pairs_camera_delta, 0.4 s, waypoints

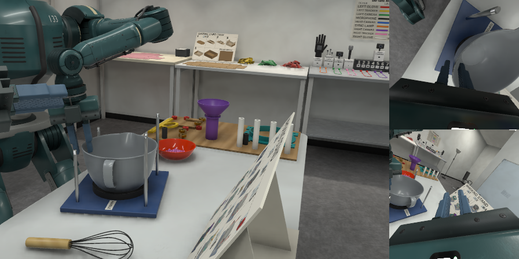R -222 -53 589, 79 -14 60, 47 -49 -73, 20. L -271 45 891, 10 95 31, 98 -15 13, 21. Base. Camera 439, 4 -96 -29

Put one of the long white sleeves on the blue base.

R: position x=+0 y=+0 z=+0 | L: position x=+18 y=-70 z=+1 rotation rx=-2.0 ry=+0.0 rz=-0.1 grip=+12
